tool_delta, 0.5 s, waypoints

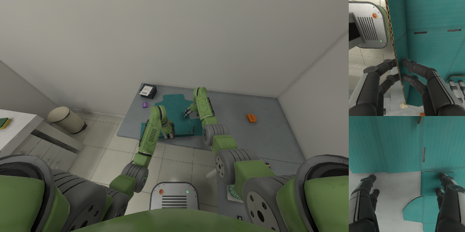R 161 768 546, 0 100 7, -100 0 -3, 126, tips 19 -74 146, 18 75 146, -18 74 147, -18 -74 147. L -21 731 355, 25 97 0, 1 0 100, 0, tips 19 -5 142, 18 -18 143, -18 -16 144, -18 -4 141. Base. Head 0 55. Camera 795, 0 82 57, 100 0 0

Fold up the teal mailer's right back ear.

R501499500500500500500t500501501i500498501m500500500 L500500500501501501500t499483488i500532482m500530483r500475481 B500500500
